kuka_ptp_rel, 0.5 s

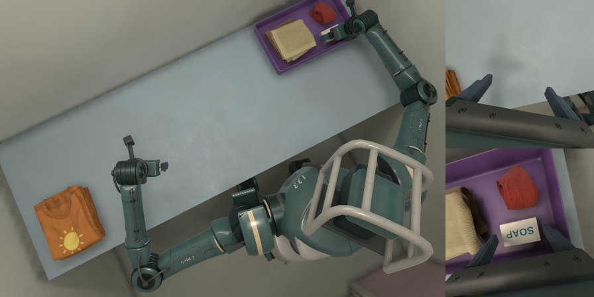R joints 66 43 -64 65 68 -71 8, 635 -331 848, 34 7 -94, 19 -98 -1, 93. L joints 120 106 -97 118 94 -103 -1, 300 479 1009, 16 -5 -99, -25 -97 1, 110. Torso joints 360. Base. Camera 153 272 2061, 13 -4 -99, -27 -96 0

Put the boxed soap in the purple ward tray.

R: PTP_REL {A1 6.92, A2 4.11, A3 3.29, A4 12.38, A5 1.65, A6 -13.44, A7 6.76}
